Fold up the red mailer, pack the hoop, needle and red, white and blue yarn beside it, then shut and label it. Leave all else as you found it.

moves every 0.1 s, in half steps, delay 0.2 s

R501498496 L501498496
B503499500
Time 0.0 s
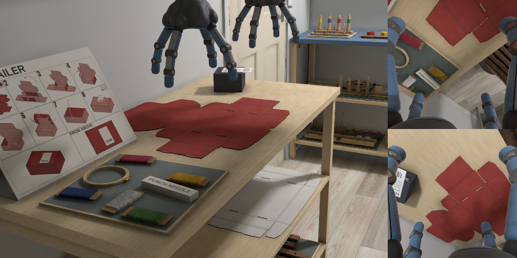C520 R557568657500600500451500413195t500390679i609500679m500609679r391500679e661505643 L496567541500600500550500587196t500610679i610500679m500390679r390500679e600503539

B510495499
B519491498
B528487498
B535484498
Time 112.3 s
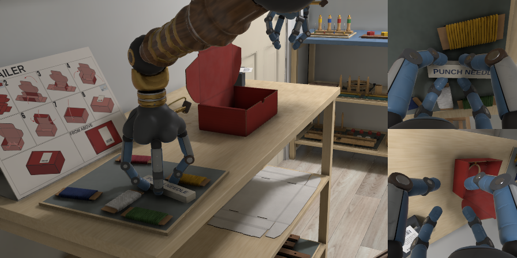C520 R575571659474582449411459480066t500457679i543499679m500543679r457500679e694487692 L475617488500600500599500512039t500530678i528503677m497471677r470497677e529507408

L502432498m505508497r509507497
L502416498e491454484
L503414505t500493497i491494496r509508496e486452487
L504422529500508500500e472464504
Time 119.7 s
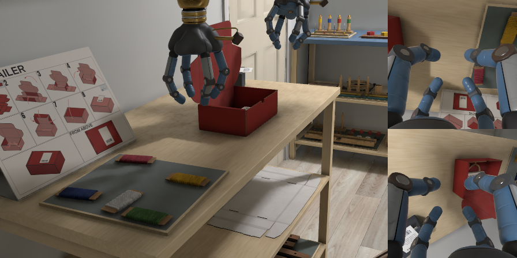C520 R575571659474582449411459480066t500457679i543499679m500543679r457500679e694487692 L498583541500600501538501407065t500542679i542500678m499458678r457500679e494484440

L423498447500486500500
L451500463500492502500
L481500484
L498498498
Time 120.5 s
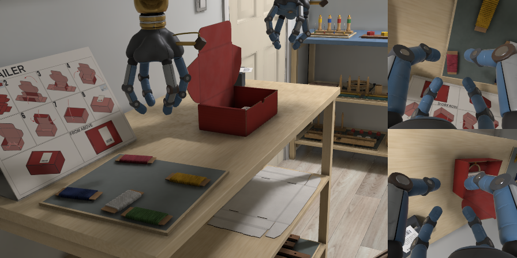C520 R575571659474582449411459480066t500457679i543499679m500543679r457500679e694487692 L475583525500600501550501414065t500542679i542500678m499458678r457500679e500479428

L460552508t500508500i508500501m501491501r492500500
L448568514i508500500e482536545
L443572517
L448570514
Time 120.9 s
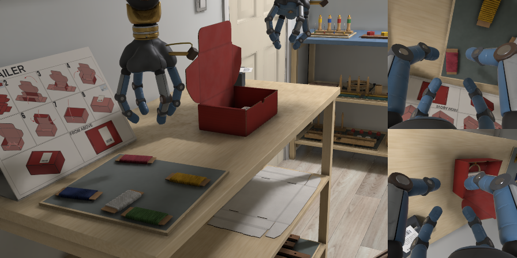C520 R575571659474582449411459480066t500457679i543499679m500543679r457500679e694487692 L469590526500600500550500414075t500548679i547500679m500453679r453500679e499483431

L455566511500502502500
L472562506
L491556502e501532525
L498542498e501522516
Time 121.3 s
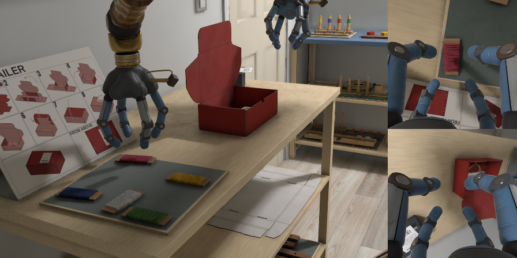C520 R575571659474582449411459480066t500457679i543499679m500543679r457500679e694487692 L458606529501600500550499413082t500550679i551500679m500449679r449500679e496492441

L500530498e501518513
L502524500e502516511
L502520500
L502512498
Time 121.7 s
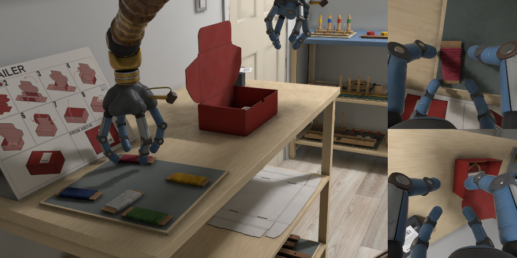C520 R575571659474582449411459480066t500457679i543499679m500543679r457500679e694487692 L457615529500600500550500413082t500550679i551500679m500449679r449500679e496497445

hold
hold
Lt500495500i495500500m499505500r505500500
hold
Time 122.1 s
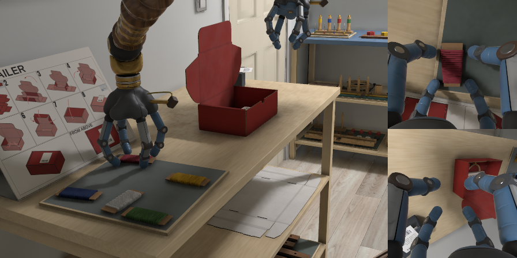C520 R575571659474582449411459480066t500457679i543499679m500543679r457500679e694487692 L457617530499600500550500413082t500550679i551500679m500449679r450500679e497499445

Lt500495500m500506500r506500500
Lt500495500i495500500m500505500r505500500
Lt500495500i495500500m500505500r505500500
Lt500495500i501500500m500505500r505500500
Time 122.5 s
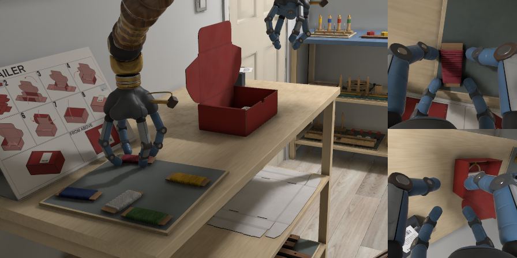C520 R575571659474582449411459480066t500457679i543499679m500543679r457500679e694487692 L457617530499600500550500413072t500545679i546500679m500454679r455500679e497499445

L500502498t500495500i501500500m500505500r505500500
Lt500495500m500505500r505500500
Lt500495500m500505500r505500500
Lt500495500m499500500r500499500
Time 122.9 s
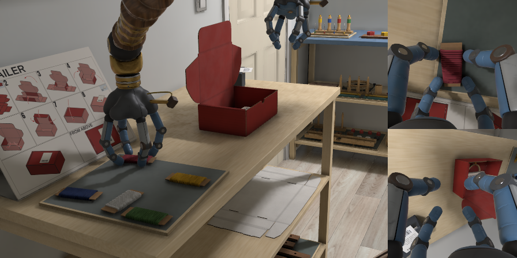C520 R575571659474582449411459480066t500457679i543499679m500543679r457500679e694487692 L457617530500600500550500413061t500539679i546500679m500459679r460501679e497499445

Lt500498500
Lt500497499i495500499m499506498r506499498
Lt500495497i490501497m499512496r512500496
Lt500493497i487501496m499516495r514500495
L503500496i487501496m499514495r512498495
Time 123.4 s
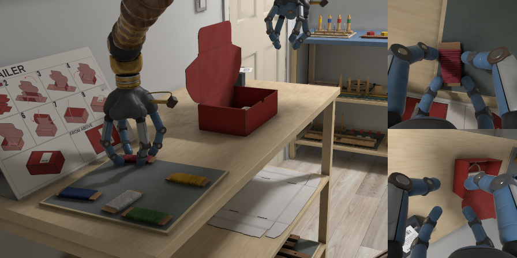C520 R575571659474582449411459480066t500457679i543499679m500543679r457500679e694487692 L457617530500600500549500413057t500535679i546499679m501459679r461500679e497499445

L503494496m498512496r510496496
L501474496
L500442498t500494497i492504497m496511496r509495497
L502420498m495511496e491456486
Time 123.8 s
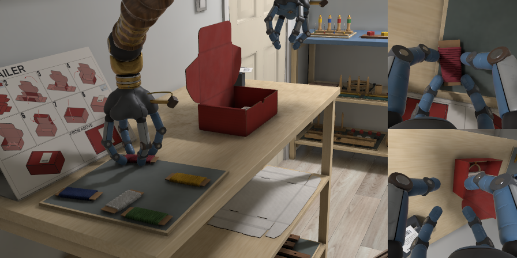C520 R575571659474582449411459480066t500457679i543499679m500543679r457500679e694487692 L457617530500600500550500413052t500534678i542498678m503463678r465503678e497499445

L502412498e489448485
L518418504e493456484
L544428513500504498500i493505498m494511496r509494497e494462489
L579450525500508498500
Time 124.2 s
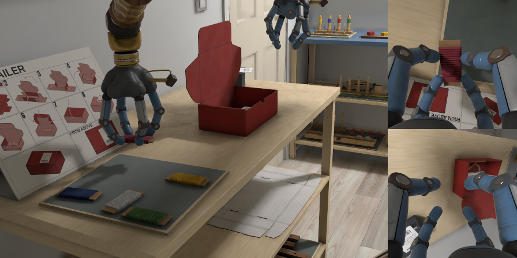C520 R575571659474582449411459480066t500457679i543499679m500543679r457500679e694487692 L457601529499600500550500413052t500534678i541498678m503463678r465503678e495490441

L610478533500512498500
L627494539498514500500i493506498m493511496r509493497
L630498542498514500500e490514527
L625498549500512498500e485516540
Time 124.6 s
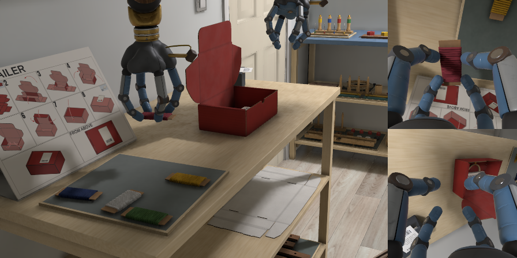C520 R575571659474582449411459480066t500457679i543499679m500543679r457500679e694487692 L473590535499600501545501410052t500534678i541498678m503463678r465503678e495485438

L618498560500512498500i493507498m492511496r509493496e481524559
L606498578500512498500e478534585
L586500598500510498500e477540610
L570500613500506498500e478536626
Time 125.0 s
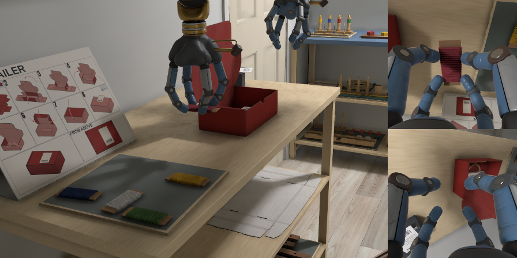C520 R575571659474582449411459480066t500457679i543499679m500543679r457500679e694487692 L501590546499600500535501407052t500534678i541498678m503463678r465502678e492489447

L561498617500504498500i493508497m491511495r509492496e484530634
L559498619500506500500e494530636
L557500618502506500500e502524635
L557500618502506500500
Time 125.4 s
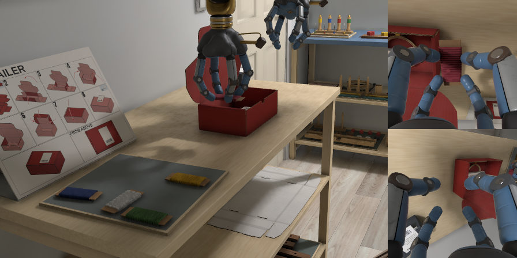C520 R575571659474582449411459479066t500457679i543499679m500543679r457500679e694487692 L518590571500600500530500405052t500534678i542499678m503463678r465502678e488496474

L555498618502506500500
L552498605e523512613
L540498584504504501500e522504590
L526498552e515504554
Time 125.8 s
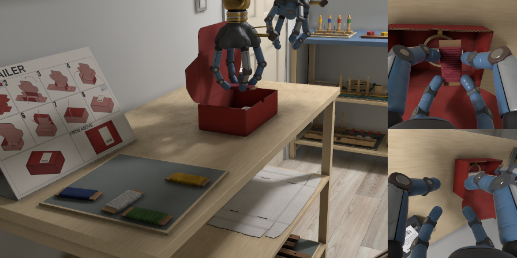C520 R575571659474582449411459479066t500457679i543499679m500543679r457500679e694487692 L530590598500600499526499403052t500535678i542499678m503463678r465502678e490501504

L510498519
hold
L497498493502500498500
L499498496
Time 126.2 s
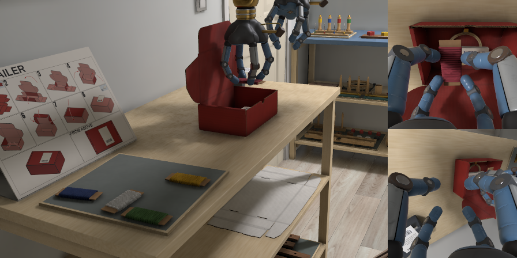C520 R575571659474582449411459480066t500457679i543499679m500543679r457500679e694487692 L537590611500600499524499403052t500535678i542499678m503463678r465502678e493502518

hold
hold
L496526501
L489554502
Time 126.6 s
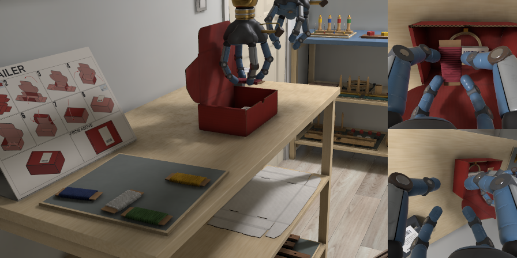C520 R575571659474582449411459480066t500457679i543499679m500543679r457500679e694487692 L536590611500600500524500403052t500535678i542499678m503463678r465502678e493502517

L492568500e517528508
L496566499e516526510
L498556498
L500542498
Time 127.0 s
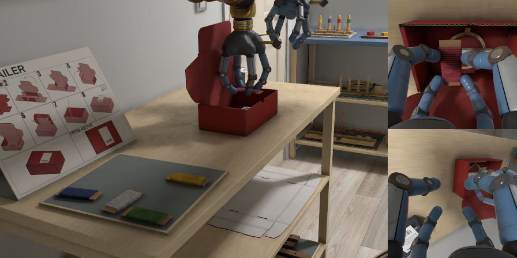C520 R575571659474582449411459480066t500457679i543499679m500543679r457500679e694486692 L535600612500600500524500403052t500535678i542499678m503463678r465502678e496506517

L500530498
L501522496
L501512496
hold
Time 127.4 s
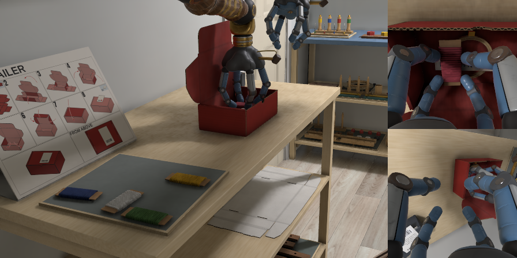C520 R575571659474582449411459480066t500457679i543499679m500543679r457500679e694487692 L534611612500600500524500403052t500535678i542499678m503463678r465502678e498511518

hold
Lt500495498i495504498m496508497r507496497
Lt500498499i498502499m498503499r502498499
Lt500501500i501500500m500499500r499500500
Lt500501500m499499500
Lt500502500i502501500m499498500r498499500
Lt500503500i503501500m499497500r497499500
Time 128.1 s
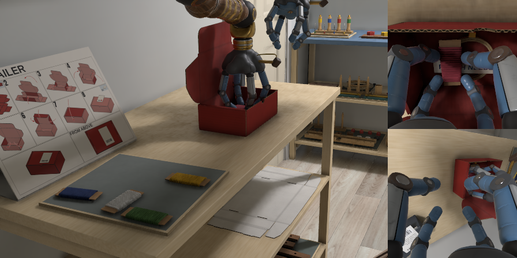C520 R575571659474582449411459480066t500457679i543499679m500543679r457500679e694487692 L534613612500600500524500403054t500535678i542498678m503462678r465503678e499512518

Lt500508500i507501500m498494500r492498500
Lt500513500i511501500m498489500r487498500
Lt500510501i508501501m498491501r489498501
Li504501501
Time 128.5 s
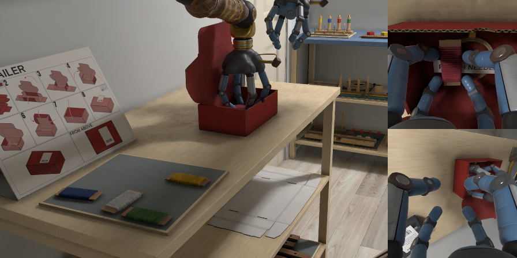C520 R575571659474582449411459480066t500457679i543499679m500543679r457500679e694487692 L534613612500600500524500403061t500540678i546499678m503459678r461502678e499512518

L500492498i499501501
L503462496i497500500e491480504
L506428493i496500500m499500500e481464502
L505408485e477458495
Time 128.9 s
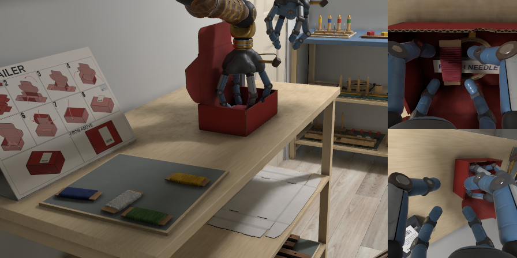C520 R575571659474582449411459480066t500457679i543499679m500543679r457500679e694487692 L534612612500600500524500403080t500550679i553500679m501450679r451501679e499512518

L500406471500498500500i499500500e475460481
L481428437500488500500e473472443
L464458400498480500500e473484404
L453476382498476498500e480492381
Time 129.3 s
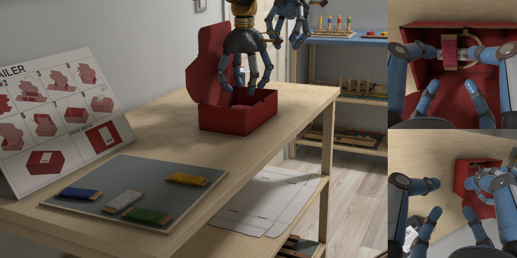C520 R575571659474582449411459480066t500457679i543499679m500543679r457500679e694487692 L535594609500600501525501403080t500550679i550500679m500450679r450500679e493503514

L452484378498474498500e487492375
L450486377498476500500e494488372
L450488379498476500500e502484372
L452486380498476500500e511480369
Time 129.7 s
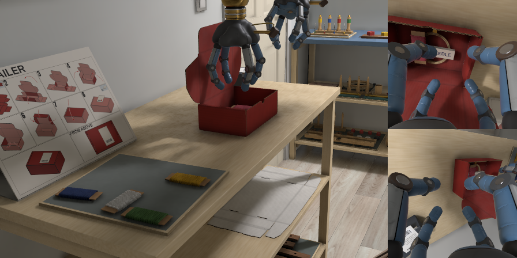C520 R575571659474582449411459480066t500457679i543499679m500543679r457500679e694487692 L527587589500600501539501408080t500550679i550500679m500450679r450500679e489501488

L447486381498474500500e520478374
L428488395498466500500e526480387
L409492416498456500500e527486410
L388496448498446500500e519496447
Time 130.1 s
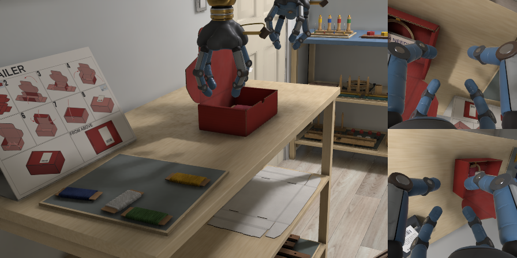C520 R575571659474582449411459480066t500457679i543499679m500543679r457500679e694487692 L514584559499600501557501418080t500550679i550500679m500450679r450500679e491496458

L379498473498438500500e511504478
L385498462498436500500e514506474
L401498434500440500500e526508454
L433498402500450502500e540502429
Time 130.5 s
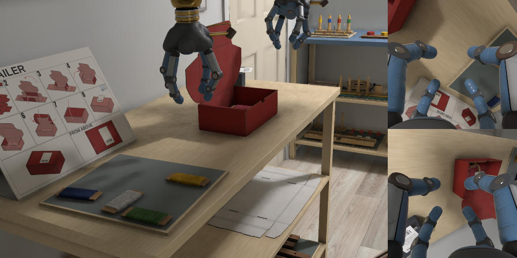C520 R575571659474582449411459480066t500457679i543499679m500543679r457500679e694487692 L491583547500600500585500447080t500550679i550500679m500450679r450500679e496495444

L462498380500462502500e551496413
L474500372500466502500e558492408
L478500373500468502500e563492413
L477500375500468502500e565492422
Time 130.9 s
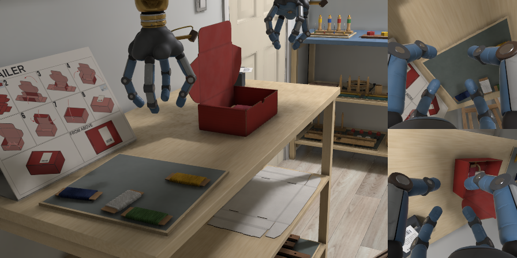C520 R575571659474582449411459480066t500457679i543499679m500543679r457500679e694487692 L474582527501600500599499484080t500550679i550500679m500450679r450500679e505495428

L478500379500470500500e563492432
L482500400498476500500e550492449
L487498426498480500500e533494468
L494498460
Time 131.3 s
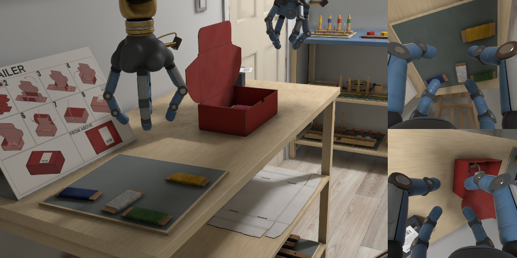C520 R575571659474582449411459480066t500457679i543499679m500543679r457500679e694487692 L470583502500600501600500506080t500550679i550500679m500450679r450500679e520494409

hold
hold
hold
hold
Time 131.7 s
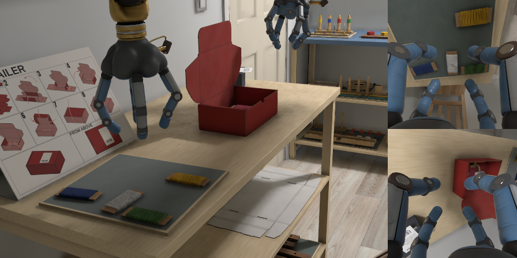C520 R575571659474582449411459480066t500457679i543499679m500543679r457500679e694487692 L467583489500600501598500518080t500550679i550500679m500450679r450500679e526493404

hold
L490524481500498500500t500495500i496500500m500505500r505500500
L475550464500496500500
L467566454500496500500i496500500
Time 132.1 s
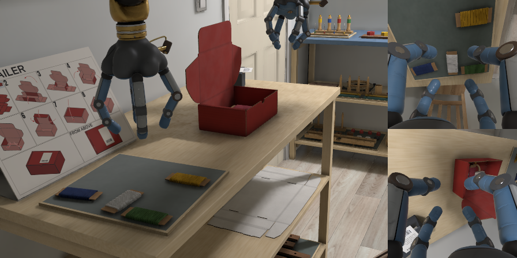C520 R575571659474582449411459479066t500457679i543499679m500543679r457500679e694487692 L467583489500600500598500518080t500550679i550500679m500450679r450500679e525493404

L464572449500496502500t500497499i497500499m500504499r504500499e507524506
L467572454500496502500t500492497i490500497m500511496r511500496e504524509
L472566459500496502500t500499500i499500500m500501500r501500500e501528513
L483562474t500502501m500497501e501530515
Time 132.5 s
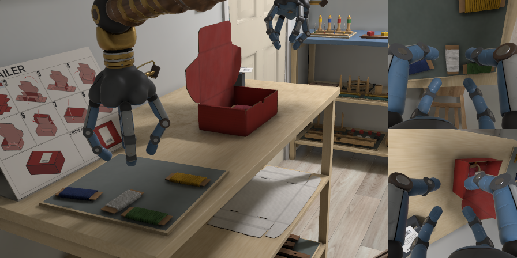C520 R575571659474582449411459480066t500457679i543499679m500543679r457500679e694487692 L460597480501600500598499521070t500544679i546500678m500455679r455500679e527498405

L494554489r495500502e501528515
L500542498e499522514
L502530500e500516510
L502524500e498514510
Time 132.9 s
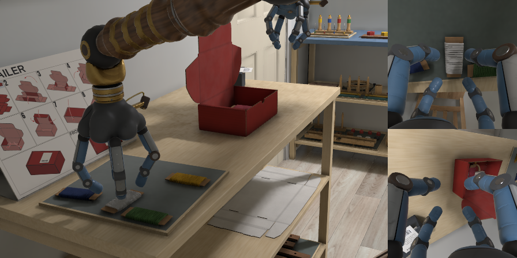C520 R575571659474582449411459480066t500457679i543499679m500543679r457500679e694487692 L455611474501600500597499522067t500543679i544500678m500457679r457500678e528504408

L502520500
L502510500
L502502498
hold
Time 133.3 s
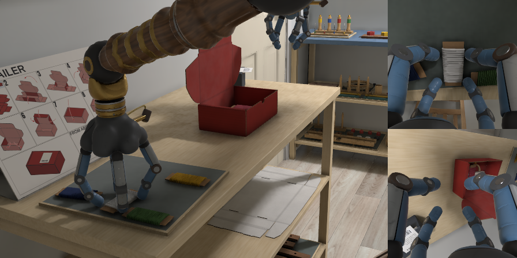C520 R575571659474582449411459480066t500457679i543499679m500543679r457500679e694487692 L456617474500600500597500522069t500544679i544500678m500456679r456500679e528508410

hold
Lt500495500i496500500m500504500r504500500
hold
Lm500504500r504500500
L500502498t500495500i496500500m500504500r504500500
Lt500499500i501500500m500505500r505500500
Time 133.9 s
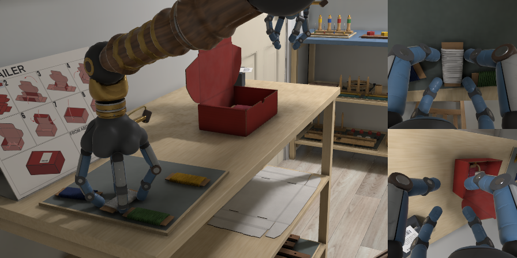C520 R575571659474582449411459480066t500457679i543499679m500543679r457500679e694487692 L456617474500600500597500522064t500541679i542500678m500458679r459500679e528508410

Lt500498499i499500499m500502499r502500499
Lt500496498i494501498m500506498r506499498
Lt500492497i488501496m500510496r509499496
L502500498t500492497i488501496m500511496r510499496
L502496498
L500474498m498508497r509498497
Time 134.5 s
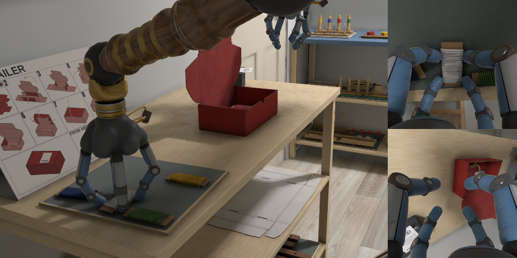C520 R575571659474582449411459480066t500457679i543499679m500543679r457500679e694487692 L456617474500600500597500522058t500538678i539499678m501461678r462501678e528508410

L500442500i490502497
L502420500e496460481
L504412501e494452480
L509416516500504498500e488458489
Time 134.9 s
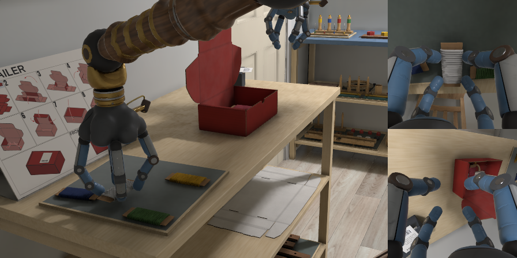C520 R574571659474582449411459479066t500457679i543499679m500543679r457500679e694487692 L455609474500600500597500522056t500538678i539499678m501462678r463501678e528505408

L515428544500510498500i490503497m497509497r509497497e477468503
L524450579500516500500e463482521
L534476609500522500500e451498541
L541494627500526498500e443510558
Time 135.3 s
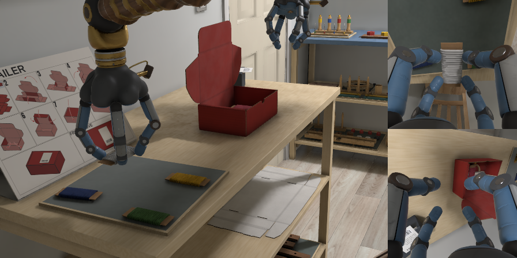C520 R575571659474582449411459480066t500457679i543499679m500543679r457500679e694487692 L458592481499600500598501517056t500538678i539499678m501462678r463501678e526496405

L542498629500528498500i490504496e441514567
L543498628500528500500e439514575
L543498628500528500500e440514581
L543498626502528500500e443514588
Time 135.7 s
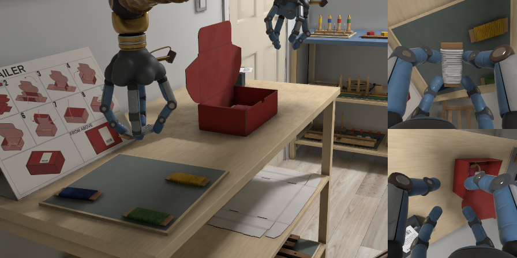C520 R574571659474582449411459479066t500457679i543499679m500543679r457500679e694487692 L466590509500600500600500497056t500538678i539499678m501462678r463501678e515497416

L545496626502528500500e446512593
L562498611502536500500e456510585
L590498588502548498500i490505496m496508497r509496497e468504567
L613498556502560500500
